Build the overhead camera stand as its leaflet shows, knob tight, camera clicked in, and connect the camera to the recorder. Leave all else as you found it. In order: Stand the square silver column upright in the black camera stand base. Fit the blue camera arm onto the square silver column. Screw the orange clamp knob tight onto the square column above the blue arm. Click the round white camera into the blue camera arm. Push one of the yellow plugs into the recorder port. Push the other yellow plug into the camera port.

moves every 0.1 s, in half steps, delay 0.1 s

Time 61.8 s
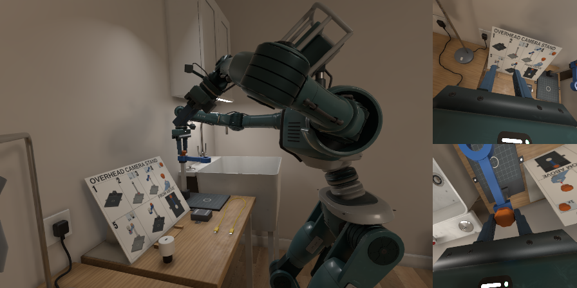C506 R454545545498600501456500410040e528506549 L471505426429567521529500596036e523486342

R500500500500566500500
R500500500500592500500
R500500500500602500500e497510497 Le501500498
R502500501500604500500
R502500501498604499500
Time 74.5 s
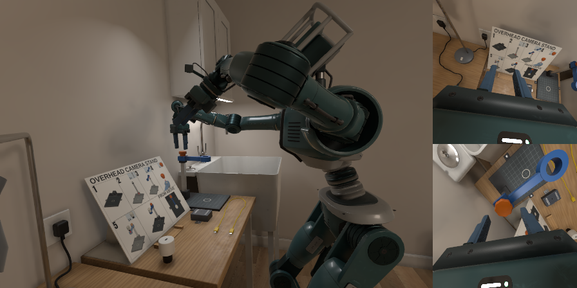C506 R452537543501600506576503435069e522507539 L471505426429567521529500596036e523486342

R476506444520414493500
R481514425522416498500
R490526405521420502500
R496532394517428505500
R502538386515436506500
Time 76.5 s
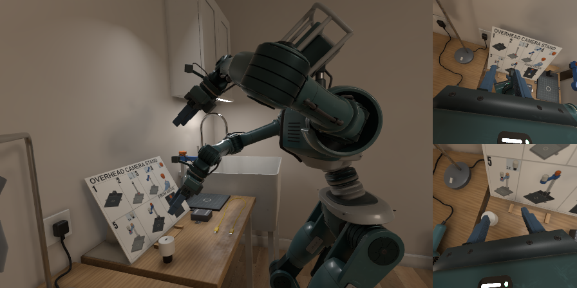C506 R460575429437576485478500598068e519532508 L471505426429567521529500596036e523486342

R504552454498472506500
R488546476
R489528491
R494512498
hold
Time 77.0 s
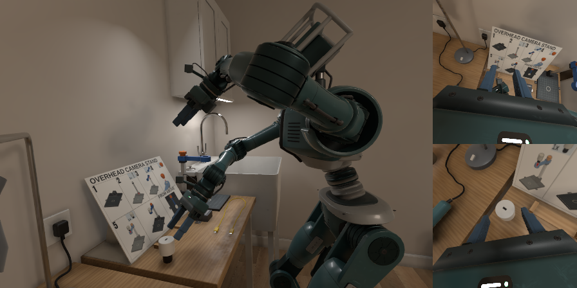C506 R462588417438572470456500590068e521538504 L471505426429567521529500596036e523486342

hold
hold
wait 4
R497500501
hold
hold
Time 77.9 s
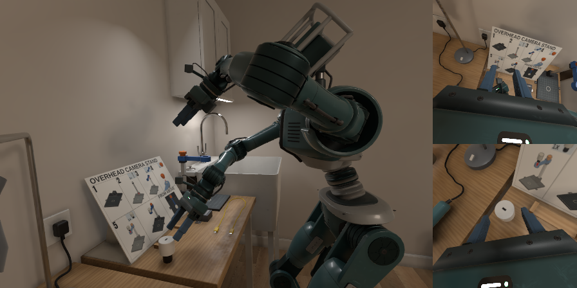C506 R461588417438572470456500590068e521538503 L471505426429567521529500596036e523486342

hold
R491514496499498502500
R482526490
R479534489
R479534489
R480532492
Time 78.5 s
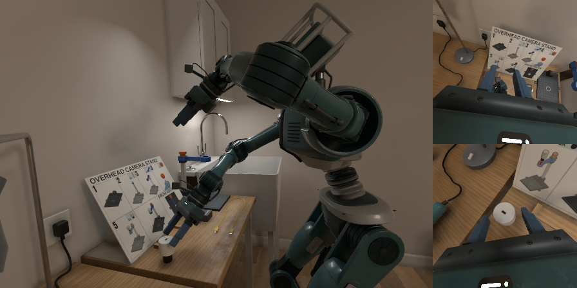C506 R458593416438572469455500589068e522540500 L471505426429567521529500596036e523486342

R483526493
R489514495
R497506497
R500502500
hold
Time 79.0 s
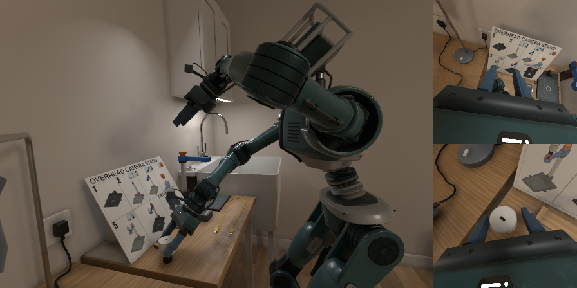C506 R454599414438572469455500589068e523541495 L471505426429567521529500596036e523486342

hold
R500500500500500500460
R500500500500500500460
R500500500500500500460
R500500500500500500460
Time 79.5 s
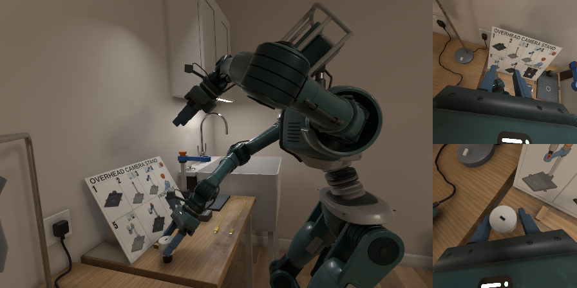C506 R454599414438572469455500589057e523541495 L471505426429567521529500596036e523486342

R500500500500500500460
R500500500500500500490
R499486502500500500490
R500462504500500500490
R503436519
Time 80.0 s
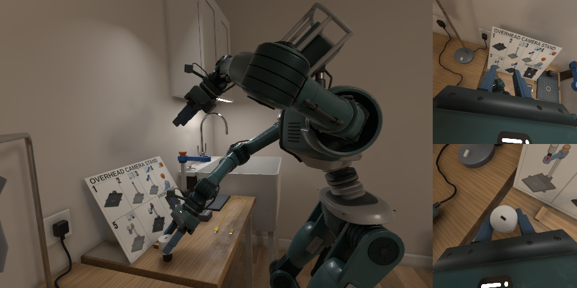C506 R454597414438572469455500589047e523541495 L471505426429567521529500596036e523486342

R509418541500498500500
R514414564500496500500e482456590
R519416584500496500500
R522426598502496501500
R523434605
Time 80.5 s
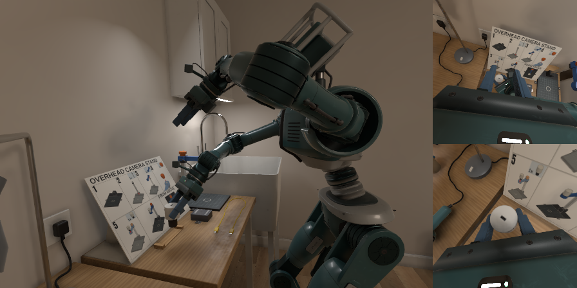C506 R458575430438571468453499588047e519532515 L471505426429567521529500596036e523486342

R524440610500498500500
R524444610e533462607
R525444612500498500500e541454604
R525444610e552458600
R525444610501496498500
